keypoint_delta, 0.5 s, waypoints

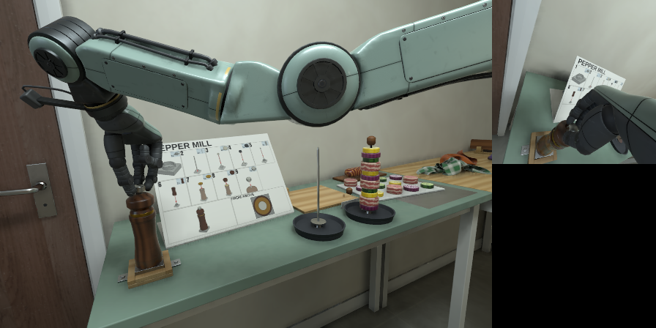R -236 122 482, 0 100 0, 19 0 98, 14, tips 22 39 149, 30 72 150, 7 73 150, -13 51 67. Base. Camera 325, -1 19 98, 100 6 0

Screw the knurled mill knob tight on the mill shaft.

R501497500502500513497499486t499521493i499490496m501488495r500500500
